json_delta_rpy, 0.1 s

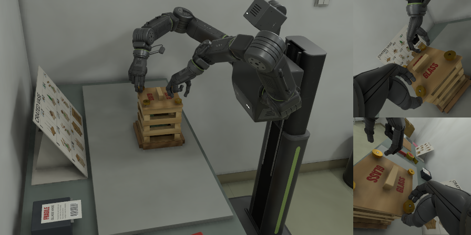R 527 -103 1054, 0 0 -100, 41 91 0, 36, tips 13 15 104, 20 64 105, 5 64 105, -8 34 53, -18 33 49. L 404 21 1079, 0 0 -100, -98 18 0, 37, tips 12 -15 104, 20 -64 105, 5 -64 105, -8 -34 55, -18 -33 50. Base. Camera 770 1274 1788, -24 -82 -53, -97 25 5

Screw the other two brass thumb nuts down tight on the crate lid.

{"right": {"position": {"x": 1.1, "y": 0.0, "z": 4.0}, "rotation": {"roll": 0.0, "pitch": 0.0, "yaw": 2.3}}}
